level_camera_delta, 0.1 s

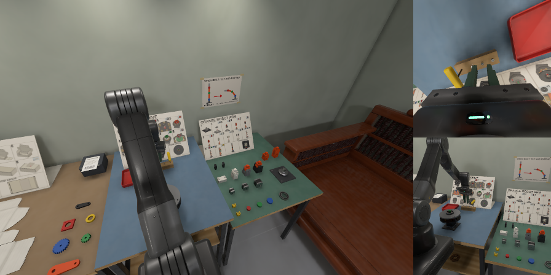R -288 661 692, 0 100 0, -100 0 -8, 22. Base. Camera 740, 0 58 81, 100 0 0

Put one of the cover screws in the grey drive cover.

R500505500500500500500 B500500500
